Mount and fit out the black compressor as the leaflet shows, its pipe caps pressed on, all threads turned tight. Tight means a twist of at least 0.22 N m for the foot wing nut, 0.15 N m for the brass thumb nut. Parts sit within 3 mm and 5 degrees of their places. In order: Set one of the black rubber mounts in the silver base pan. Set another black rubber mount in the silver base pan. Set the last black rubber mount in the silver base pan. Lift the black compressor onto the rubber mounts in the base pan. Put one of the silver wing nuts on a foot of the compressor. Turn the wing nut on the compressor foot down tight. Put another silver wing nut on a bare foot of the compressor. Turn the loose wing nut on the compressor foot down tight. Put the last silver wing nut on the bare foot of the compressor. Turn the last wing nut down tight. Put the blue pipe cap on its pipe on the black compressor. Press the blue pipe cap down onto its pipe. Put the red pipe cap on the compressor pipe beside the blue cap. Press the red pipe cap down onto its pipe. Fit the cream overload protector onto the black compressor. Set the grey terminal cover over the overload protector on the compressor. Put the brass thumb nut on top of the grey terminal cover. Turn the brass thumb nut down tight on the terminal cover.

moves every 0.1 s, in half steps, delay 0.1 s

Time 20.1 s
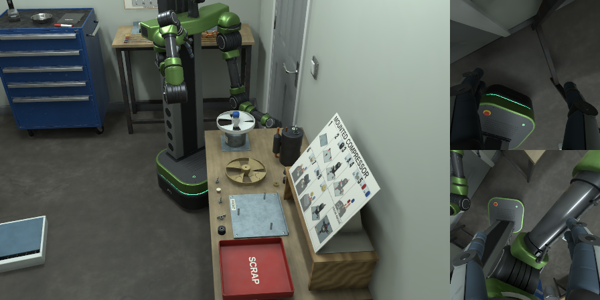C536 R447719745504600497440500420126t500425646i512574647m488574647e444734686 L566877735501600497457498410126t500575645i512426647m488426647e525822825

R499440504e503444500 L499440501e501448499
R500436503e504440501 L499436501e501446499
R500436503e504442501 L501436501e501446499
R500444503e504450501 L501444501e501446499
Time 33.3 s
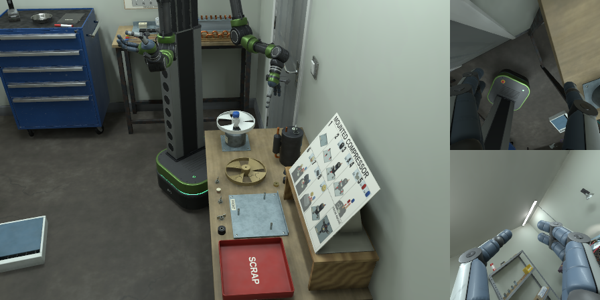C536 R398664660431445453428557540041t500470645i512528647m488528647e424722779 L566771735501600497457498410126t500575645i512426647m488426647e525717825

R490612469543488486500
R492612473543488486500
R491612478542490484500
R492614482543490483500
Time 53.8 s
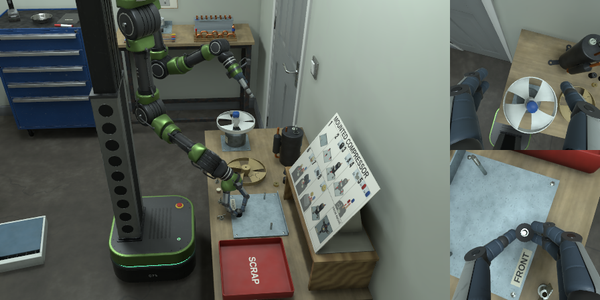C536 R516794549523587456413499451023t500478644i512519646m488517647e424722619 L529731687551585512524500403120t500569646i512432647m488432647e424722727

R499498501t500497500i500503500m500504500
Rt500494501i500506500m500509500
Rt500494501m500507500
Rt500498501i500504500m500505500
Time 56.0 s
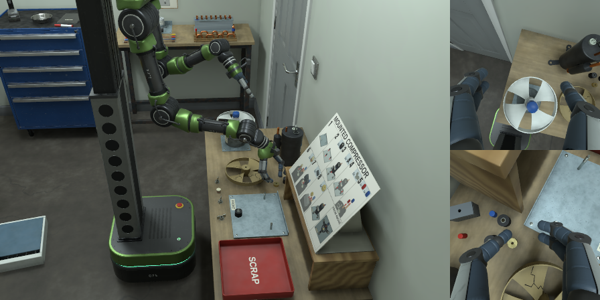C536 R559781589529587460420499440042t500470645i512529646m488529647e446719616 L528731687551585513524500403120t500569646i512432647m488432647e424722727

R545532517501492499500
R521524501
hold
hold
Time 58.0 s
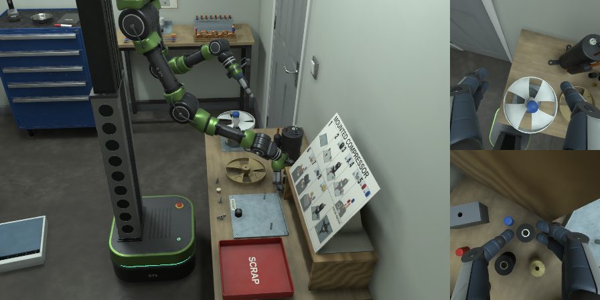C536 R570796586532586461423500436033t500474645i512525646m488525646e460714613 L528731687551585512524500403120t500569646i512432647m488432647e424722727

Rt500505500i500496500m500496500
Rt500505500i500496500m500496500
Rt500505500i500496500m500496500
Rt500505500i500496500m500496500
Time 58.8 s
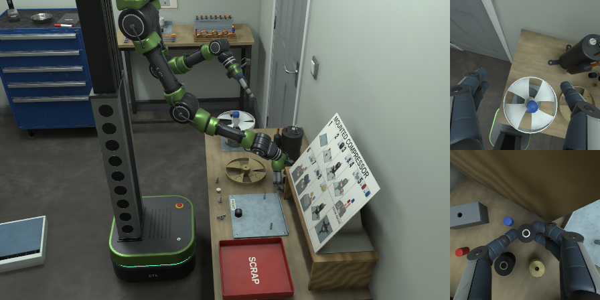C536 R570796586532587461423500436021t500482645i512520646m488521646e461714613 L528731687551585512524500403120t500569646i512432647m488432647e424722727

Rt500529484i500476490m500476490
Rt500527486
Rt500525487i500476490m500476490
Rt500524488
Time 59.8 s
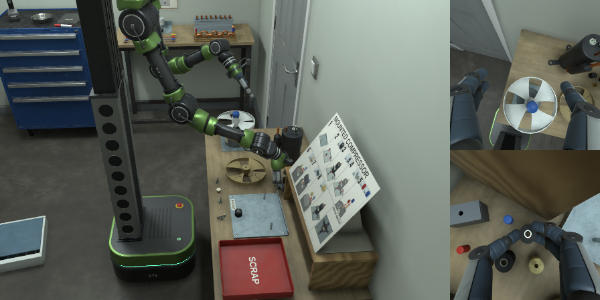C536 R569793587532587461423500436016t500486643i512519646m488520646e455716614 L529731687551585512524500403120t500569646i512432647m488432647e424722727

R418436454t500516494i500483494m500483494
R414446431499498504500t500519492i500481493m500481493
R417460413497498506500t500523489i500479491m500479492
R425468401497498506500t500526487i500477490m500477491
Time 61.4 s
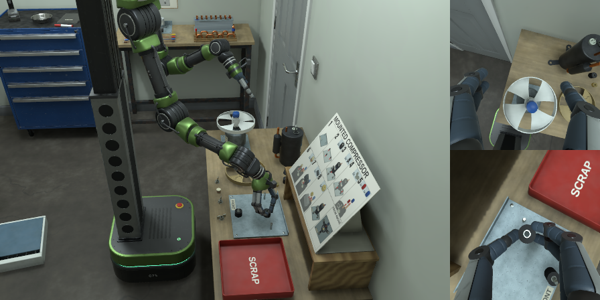C536 R543782536520588456420489441017t500484644i512518646m488520646e449716601 L529731687551585512524500403120t500569646i512432647m488432647e424722727

hold
hold
R508498488501500499500
R517500475503498497500
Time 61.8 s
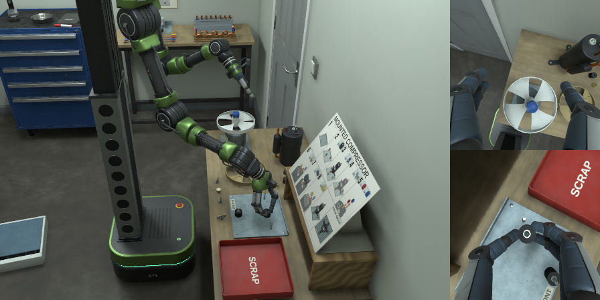C536 R543782535520588456420489441017t500484644i512518646m488520646e450716601 L528731687551585513524500403120t500569646i512432647m488432647e424722727

R523508467
R520516470503498497500
R512522481503498497500
R505522491
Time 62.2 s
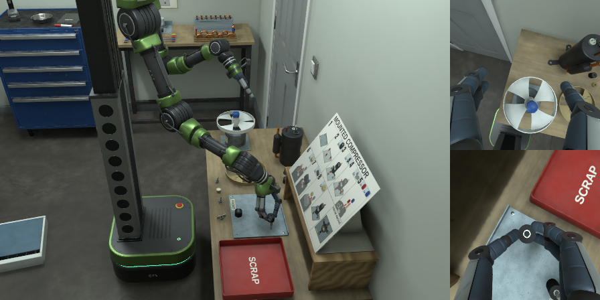C536 R547784530522588458420492440017t500484644i512518646m488520646e455713595 L529731687551585513524500403120t500569646i512432647m488432647e424722727

R500518500
R497516503
R497510503
hold
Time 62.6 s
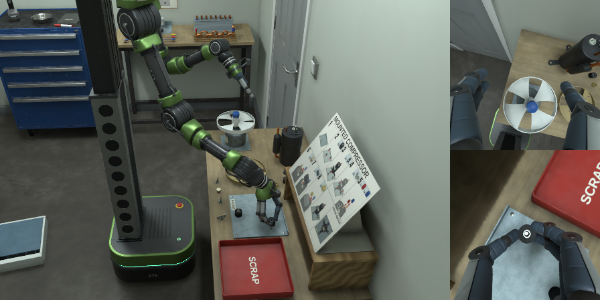C536 R547788530523588459421492440017t500484644i512518646m488520646e456712594 L528731687551585512524500403120t500569646i512432647m488432647e424722727

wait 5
R497496503
hold
hold
hold
R499510501
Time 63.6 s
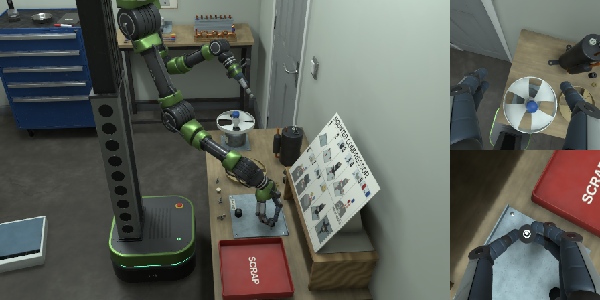C536 R547788530523588459421492440017t500484644i512518646m488520646e456712594 L528731687551585513524500403120t500569646i512432647m488432647e424722727

R499522501
R497532500
R497530500t500513495i500487495m500487495
R496520502t500505499i500495499m500495499
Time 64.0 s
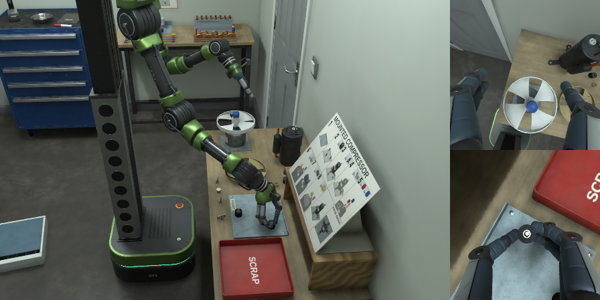C536 R547793530523588459421492440018t500483645i512518646m488520646e457711593 L528731687551585513524500403120t500569646i512432647m488432647e424722727

Rt500500499i500501500m500501500
R497500503t500499499i500502500m500502500
Rt500498499i500503499m500503499
Rt500497500i500504500m500503500
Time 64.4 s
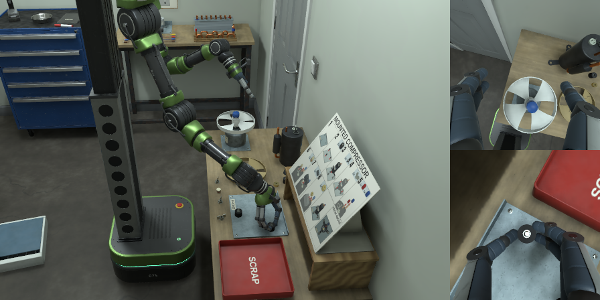C536 R547794530523588459421492440024t500480644i512521646m488523646e458711593 L528731687551585513524500403120t500569646i512432647m488432647e424722727

Rt500492500i500506500m500505500
Rt500493501m500503501
hold
hold
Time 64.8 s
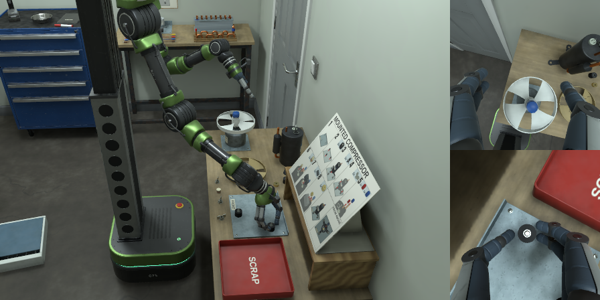C536 R547794530523588459421492440036t500473645i512527646m488527647e458711593 L528731687551585513524500403120t500569646i512432647m488432647e424722727

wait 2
R499482501t500497500i500502500m500502500
R499464501
R499440501
R497426503
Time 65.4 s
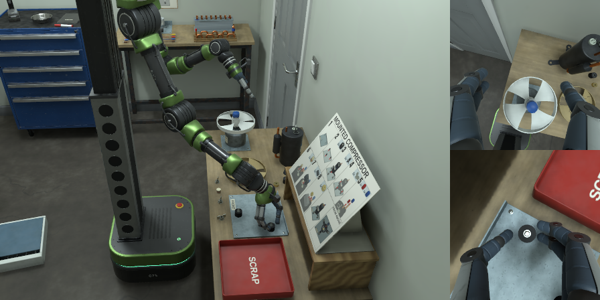C536 R548791530523588459421492440040t500470645i512528646m488528647e456712594 L529731687551585513524500403120t500569646i512432647m488432647e424722727

R497428503
R497442503
R497466503
hold
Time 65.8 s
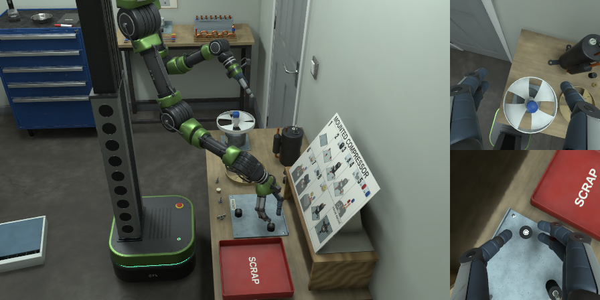C536 R547780530523588459421492440041t500470645i512529646m488529647e454714596 L528731687551585513524500403120t500569646i512432647m488432647e424722727

hold
hold
B500499500
B500491500
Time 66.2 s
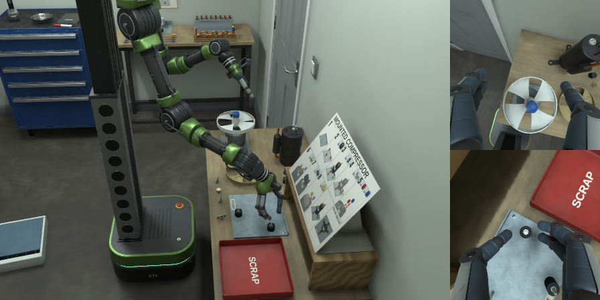C536 R547779530523588459421492440041t500470645i512529646m488529647e454714596 L529731687551585512524500403120t500569646i512432647m488432647e424722727

B500478501
B500467501
R500506489 B501466501
B501474500
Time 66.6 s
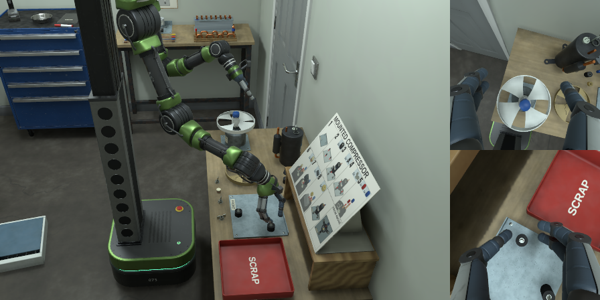C536 R549779520523588459421492440041t500470645i512529646m488529647e455714585 L529731677551585512524500403120t500569646i512432647m488432647e424722716

hold
hold
hold
hold
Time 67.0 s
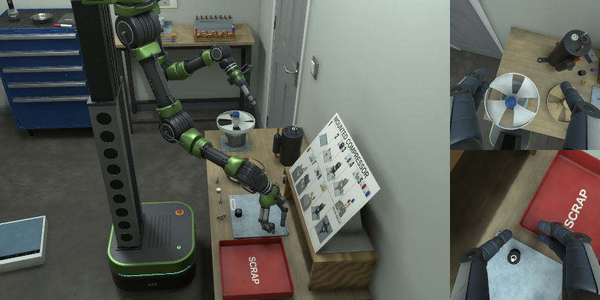C536 R549779516523588459421492440041t500470645i512529646m488529647e455714582 L530731674551585513524500403120t500569646i512432647m488432647e424722713

hold
hold
hold
hold
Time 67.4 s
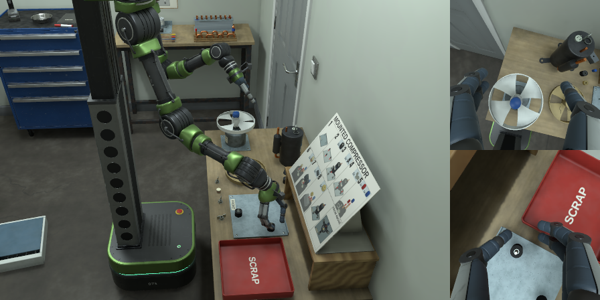C536 R549779516523588459421492440041t500470645i512529646m488529647e456713582 L530731673551585513524500403120t500569646i512432647m488432647e425722713

hold
hold
hold
hold
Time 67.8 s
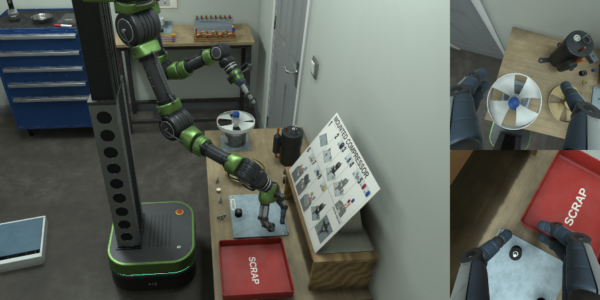C536 R549779517523588459421492440041t500470645i512529646m488529647e455714582 L530731674551585513524500403120t500569646i512432647m488432647e425722713

R501494517501494499500
R503488538503486500500
R496482572506476500500
R484480600506468500500
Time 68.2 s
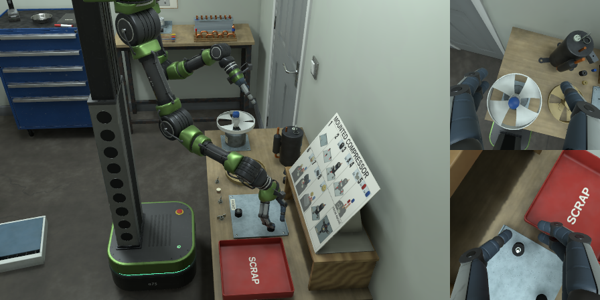C536 R550778522526589461425493435041t500470645i512529646m488529647e454715584 L530731673551585513524500403120t500569646i512432647m488432647e425722713

R469486619506464500500
R461494625506464500500
R460502626506466500500
R467508627506466500500
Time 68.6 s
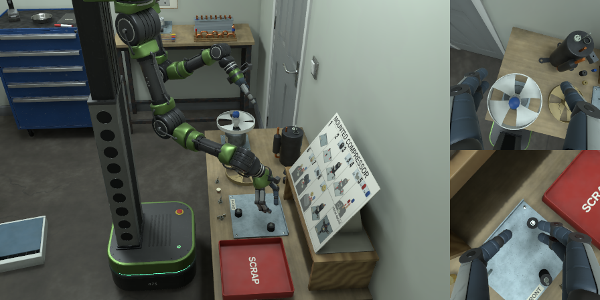C536 R545776542533590470440496420041t500470645i512529646m488529647e444719593 L530731674551585513524500403120t500569646i512432647m488432647e425722713

R478512630504466498500
R491514631504466498500
R508514630504468498500
R523512628503468497500
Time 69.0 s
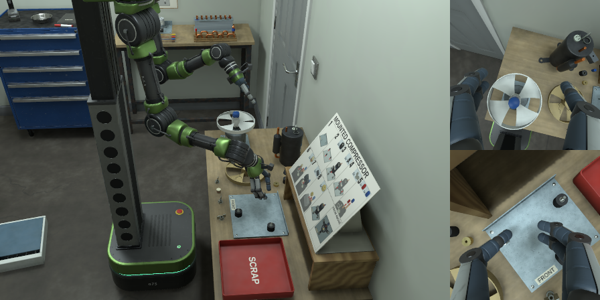C536 R543779564538590479456498410041t500470645i512529646m488529647e438721600 L530731673551585513524500403120t500569646i512432647m488432647e425722713

R540510624503468497500
R554510618501468496500
R568510609501470496500
R576510603503472494500
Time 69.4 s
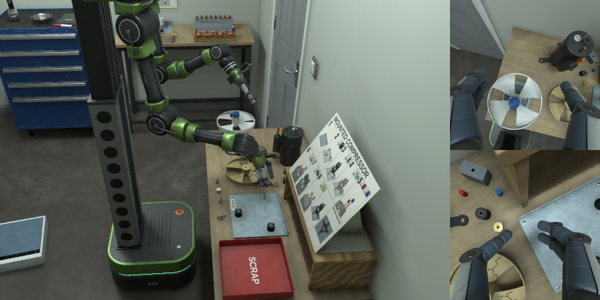C536 R552781584543589487473499404041t500470645i512529646m488529647e441720601 L530731674551585513524500403120t500569646i512432647m488432647e425722713

R581510595503474494500
R581510583501476493500
R565514563501482493500
R545514542500486492500
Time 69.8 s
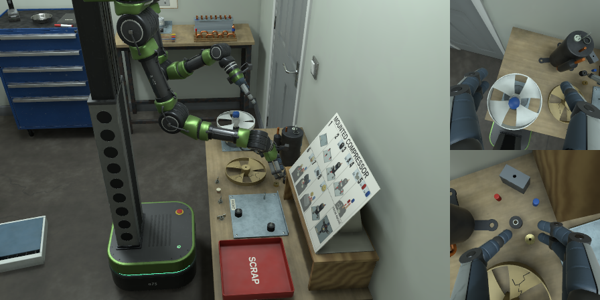C536 R566783599547588494487500401041t500470645i512529646m488529647e454717601 L530731674551585513524500403120t500569646i512432647m488432647e425722713

R523510522
hold
hold
hold
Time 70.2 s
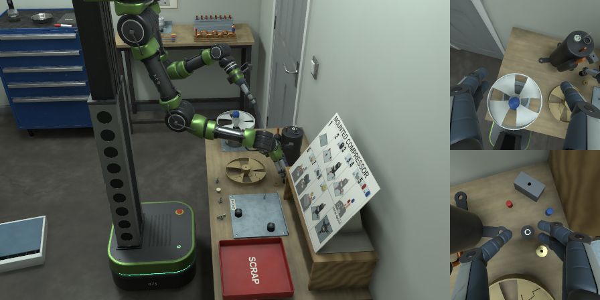C536 R569785602550587495490500400041t500470645i512529646m488529647e457716601 L530731674551585513524500403120t500569646i512432647m488432647e425722713

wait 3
R497500500
hold
R497500500
hold
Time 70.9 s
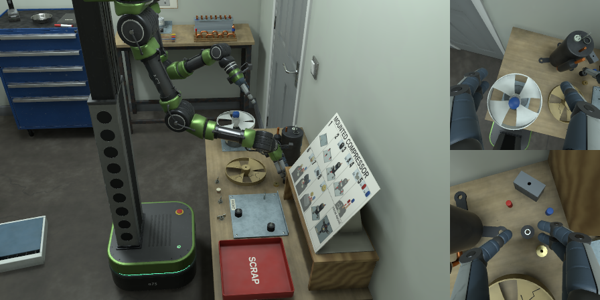C536 R569785601550587495490500400041t500470645i512529646m488529647e457716601 L530731674551585513524500403120t500569646i512432647m488432647e425722713

hold
R499512499
R500526497
R501540496
R500544497
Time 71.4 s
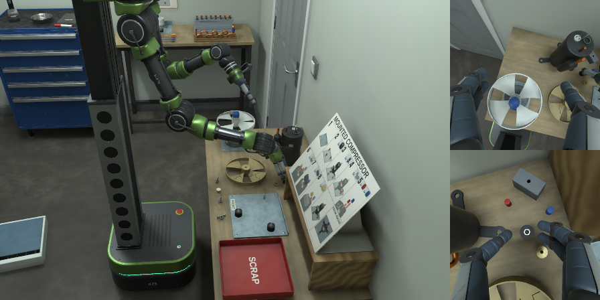C536 R569789601550587495490500400041t500470645i512529646m488529647e458716601 L530731674551585513524500403120t500569646i512432647m488432647e425722713

R499542499
R497536500
R497524500
hold
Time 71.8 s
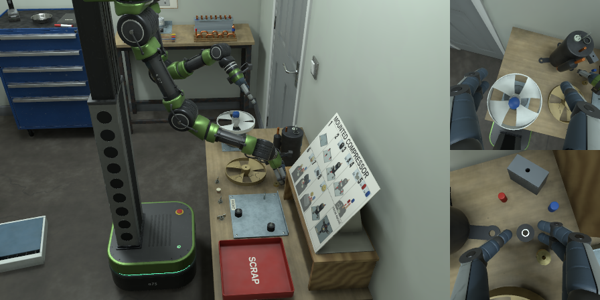C536 R569795601550587495490500400041t500470645i512529646m488529647e461715600 L530731674551585513524500403120t500569646i512432647m488432647e425722713

hold
Rt500504500i500497500m500496500
Rt500505500i500496500m500495500
Rt500505500
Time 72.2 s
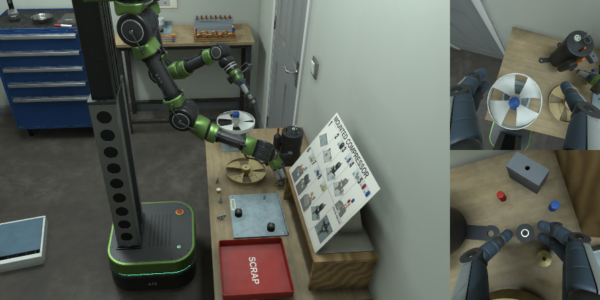C536 R570796600550587495490500400036t500473645i512527646m488527647e461715600 L530731674551585513524500403120t500569646i512432647m488432647e425722713

Rt500505500i500496500m500495500
Rt500505500i500496500m500495500
Rt500505500i500496500m500495500
Rt500505500i500496500m500495500
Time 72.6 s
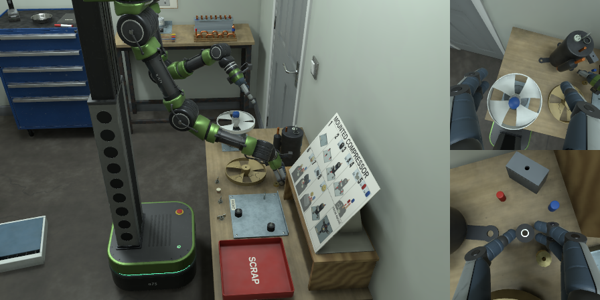C536 R570796600550587495490500400026t500479645i512522646m488523647e461715600 L530731674551585513524500403120t500569646i512432647m488432647e425722713

Rt500505500i500496500m500495500
Rt500499500i500501500m500495500
Rm500494500
Rt500512495i500491497m500492497
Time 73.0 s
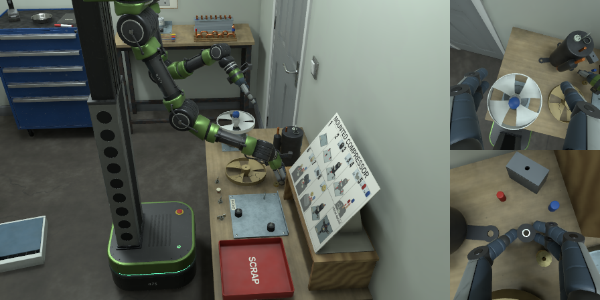C536 R570796600550587495490500400024t500479646i512522646m488520647e461715600 L530731674551585513524500403120t500569646i512432647m488432647e425722713

Rt500525489i500482494m500484494
Rt500532483i500476491m500477490
Rt500529485m500477490
Rt500526486i500476490
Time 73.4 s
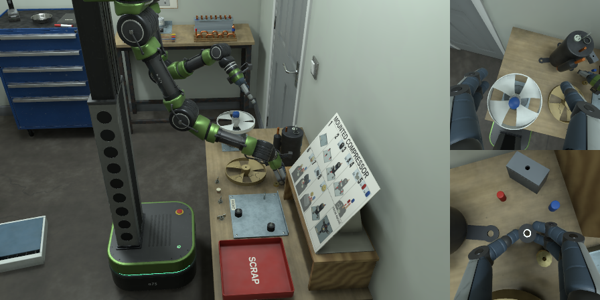C536 R570796601550587495490500400017t500485643i512520646m488519646e461715600 L530731674551585513524500403120t500569646i512432647m488432647e425722713

Rt500525487i500475490m500476490
Rt500522489i500478491m500479491
Rt500525487i500476490m500477490
hold
R496490499
R493472496
R478452482t500523489i500477491m500479491
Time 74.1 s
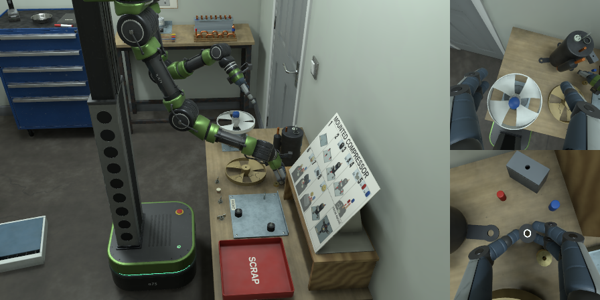C536 R569795600550587495490500400016t500485643i512520646m488519646e460715600 L530731674551585513524500403120t500569646i512432647m488432647e425722713

R452438464499502501500t500517493i500482494m500483494
R426438442496502502500
R410442430494504503500t500520491i500480492m500481492
R402448423494504503500t500523489i500478491m500479491
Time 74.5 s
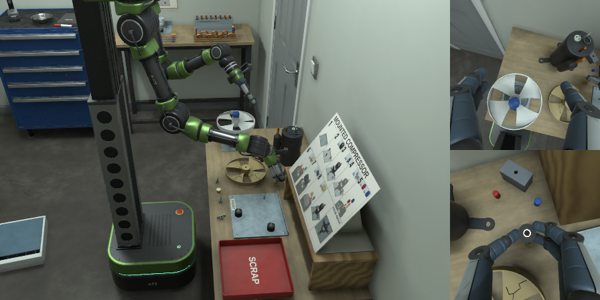C536 R559785592549587493490498401017t500484644i512520646m488519646e448719600 L530731674551585513524500403120t500569646i512432647m488432647e425722713

R399454420493504505500t500526487i500476490m500477490
R402462420
R405474423493502505500
R420494437495502506500
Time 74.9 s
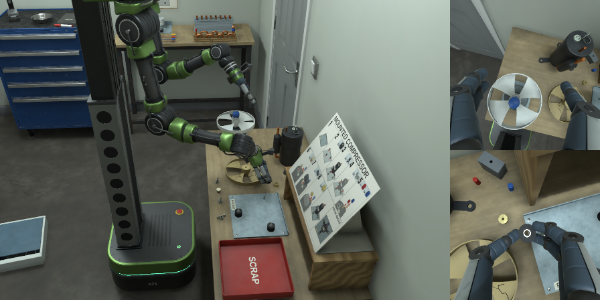C536 R543778579547588490488495401017t500485644i512520646m488518646e435721602 L530731674551585513524500403120t500569646i512432647m488432647e425722713

R446516458
R471526478497502503500
Rt500520491i500480492m500481492
R496508499497502500500t500517493i500482494m500484494
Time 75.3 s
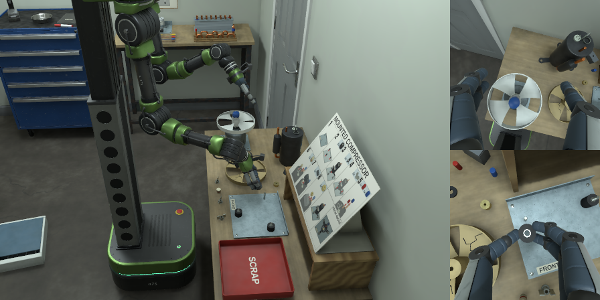C536 R535781574545589488487493401017t500485644i512520646m488518646e432722603 L530731674551585513524500403120t500569646i512432647m488432647e425722713

hold
hold
hold
R517498499500500497500
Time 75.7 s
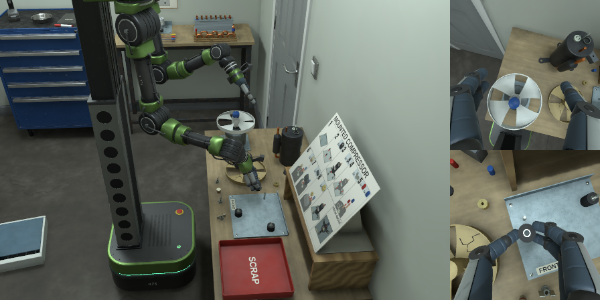C536 R535781574545588487487492401017t500484644i512520646m488519646e432722603 L530731674551585513524500403120t500569646i512432647m488432647e425722713

R532502497498500496500
R544508497498502496500
R541518497498502496500
R527522498
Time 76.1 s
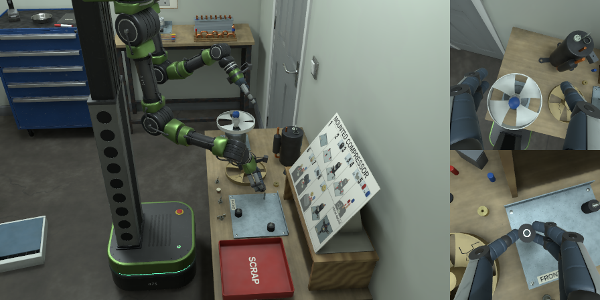C536 R542783573547587486486492401017t500484644i512520646m488519646e436721601 L530731674551585513524500403120t500569646i512432647m488432647e425722713

R511522500
R501520501
R499516501
R499512501
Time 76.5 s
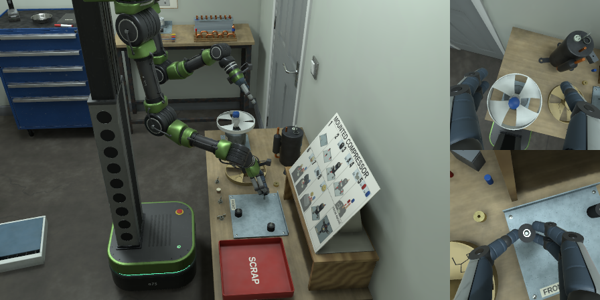C536 R543787573547587486485492401017t500484644i512520646m488518646e438721600 L530731674551585513524500403120t500569646i512432647m488432647e425722713

hold
hold
hold
hold
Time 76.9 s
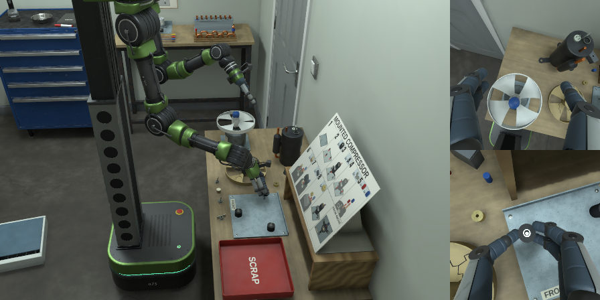C536 R544788573547587486485492401017t500484644i512520646m488519646e438721600 L530731674551585513524500403120t500569646i512432647m488432647e425722713

R497512500
R497524500
R497532500
R499530501t500513495i500486495m500488496
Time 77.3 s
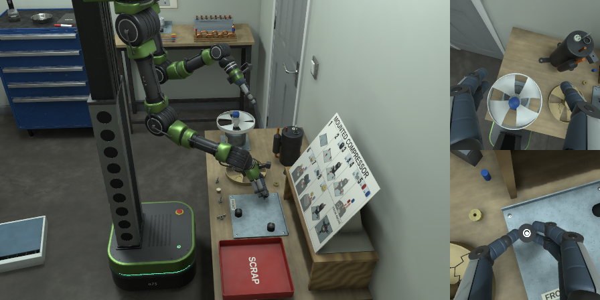C536 R543791572547587486485492401018t500484644i512520646m488519646e439721600 L530731674551585513524500403120t500569646i512432647m488432647e425722713

R497522503t500505499i500495499m500496499
Rt500500499i500501500m500501500
Rt500499500i500502500m500502500
Rt500498499i500502499m500503499
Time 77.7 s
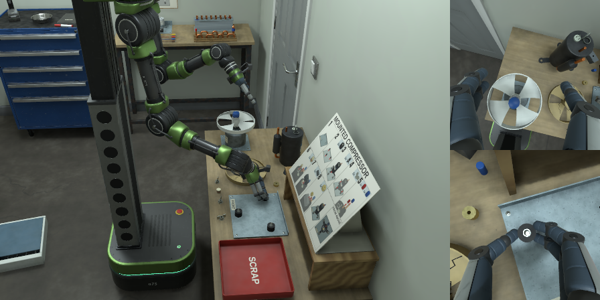C536 R543794573547587486485492401022t500482645i512522647m488521647e439721600 L530731673551585513524500403120t500569646i512432647m488432647e425722713

Rt500497500i500503500m500503500
Rt500492500i500505500m500506500
hold
Rt500495501i500502500m500502500
